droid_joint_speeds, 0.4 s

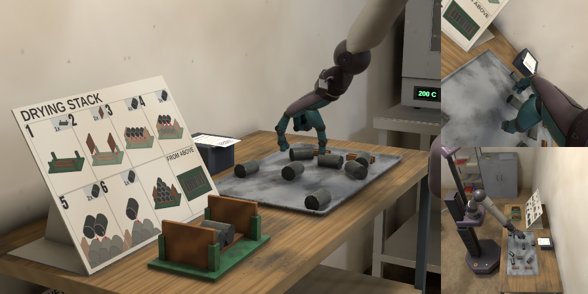R joints 45 41 20 110 -32 -4 -5, 522 -206 98, -1 -13 -99, 100 2 -1, 74, tips 15 2 124, 23 91 126, 6 91 125, -10 40 66, -21 39 59. Torso joints 760. Base. Camera -153 1231 502, 51 -82 -25, -85 -53 -1

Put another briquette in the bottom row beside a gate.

[0.79, 0.56, 0.69, -0.59, -0.09, 0.56, -0.62, 0.23, 0.000, 0.000, 0.000, 0.000, 0.000, 0.000, 0.000, 0.000, 0.000, 0.000, 0.000, 0.000, 0.000, 0.000, 0.000, 0.001, 0.000, 0.000, 0.000]
